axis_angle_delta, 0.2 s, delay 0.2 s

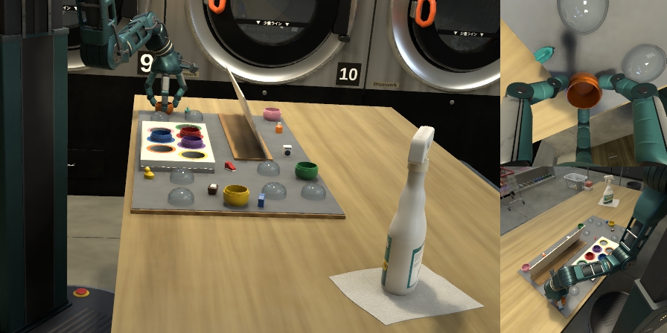R 53 404 44, 0 0 -100, -47 -88 0, 48, tips 0 -31 152, 27 16 152, -30 17 152. Base. Camera 1205 -1396 560, -41 86 -31, 89 45 8

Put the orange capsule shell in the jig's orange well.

position: 1.5 -1.4 3.2; rotation: 0.00 0.00 -1.00 6.1; gripper: 3.3; thumb: 0.0 0.8 -0.2; index: -1.0 -0.5 -0.3; middle: 1.0 -0.5 -0.3
base: 0.0 0.0 0.0
